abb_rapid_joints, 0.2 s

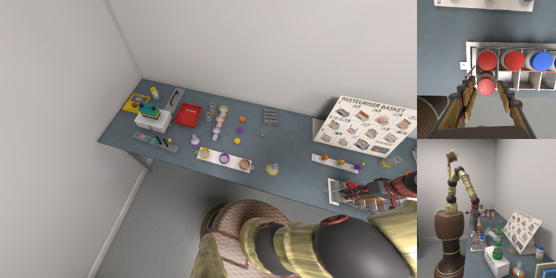R joints 53 14 36 92 0 38 -58, 357 -437 103, 0 0 -100, 8 -100 0, 45. Torso joints 283. Base. Camera 37 206 896, 45 15 -88, 30 -95 0
MoveAbsJ [53.3,14.5,35.6,91.9,0.2,37.8,-58.1], vmax, fine, tool0;
g_MoveTo 45.4;
Set_torso [282.9];
Set_base [0.0,0.0,0.0];

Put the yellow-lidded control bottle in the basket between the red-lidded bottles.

MoveAbsJ [53.1,13.0,34.7,92.4,0.2,39.6,-57.9], vmax, fine, tool0;
